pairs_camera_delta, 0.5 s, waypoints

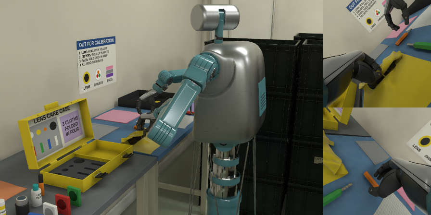R -85 32 2036, -2 99 12, -100 -2 6, 35, tips 15 22 124, 21 72 125, 4 72 125. L -86 121 1826, -27 87 41, 79 45 -42, 0, tips 15 -46 121, 22 -56 125, 4 -54 124. Base. Camera 1462, 1 -97 -26

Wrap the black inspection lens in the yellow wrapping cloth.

R: position x=+0 y=+0 z=+0 grip=+1 thumb thumb_x=+0 thumb_y=+0 thumb_z=+0 index index_x=+0 index_y=+0 index_z=+0 middle middle_x=+0 middle_y=+0 middle_z=+0 | L: position x=+1 y=+1 z=-1 rotation rx=-0.4 ry=+0.0 rz=-0.4 thumb thumb_x=+4 thumb_y=-18 thumb_z=-9 index index_x=-2 index_y=+17 index_z=-8 middle middle_x=+1 middle_y=+8 middle_z=-4 | base forward=+0 left=+0 turn_left=+0.0
